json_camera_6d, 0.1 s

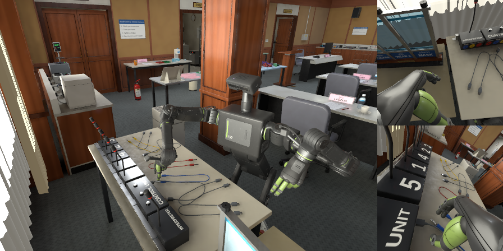R -176 282 1242, -17 90 39, -27 -43 86, 45, tips 15 17 124, 24 77 125, 7 77 125, -10 40 66, -21 39 59. L 371 224 885, -6 60 79, 59 -62 52, 96, tips 15 12 123, 23 -106 124, 6 -106 125, -10 -40 66, -21 -39 60. Base. Camera 1642, 0 -91 -40
{"right": {"position": [-0.176, 0.282, 1.242], "rotation": [-0.948, -0.043, -0.315, -0.268, -0.425, 0.865], "gripper": 0.045, "thumb": [0.015, 0.017, 0.124], "index": [0.024, 0.077, 0.125], "middle": [0.007, 0.077, 0.125], "ring": [-0.010, 0.040, 0.066], "little": [-0.021, 0.039, 0.059]}, "left": {"position": [0.371, 0.224, 0.885], "rotation": [-0.804, -0.501, 0.322, 0.592, -0.619, 0.515], "gripper": 0.096, "thumb": [0.015, 0.012, 0.123], "index": [0.023, -0.106, 0.124], "middle": [0.006, -0.106, 0.125], "ring": [-0.010, -0.040, 0.066], "little": [-0.021, -0.039, 0.060]}, "base": [0.000, 0.000, 0.000]}

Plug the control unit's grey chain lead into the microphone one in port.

{"right": {"position": [-0.133, 0.281, 1.217], "rotation": [-0.983, -0.126, -0.135, -0.069, -0.430, 0.900], "gripper": 0.044, "thumb": [0.015, 0.017, 0.124], "index": [0.025, 0.077, 0.125], "middle": [0.007, 0.076, 0.125], "ring": [-0.010, 0.041, 0.066], "little": [-0.021, 0.039, 0.059]}, "left": {"position": [0.372, 0.224, 0.885], "rotation": [-0.804, -0.501, 0.321, 0.592, -0.619, 0.516], "gripper": 0.096, "thumb": [0.015, 0.012, 0.123], "index": [0.023, -0.106, 0.124], "middle": [0.005, -0.106, 0.125], "ring": [-0.010, -0.040, 0.066], "little": [-0.021, -0.039, 0.060]}, "base": [0.000, 0.000, 0.000]}
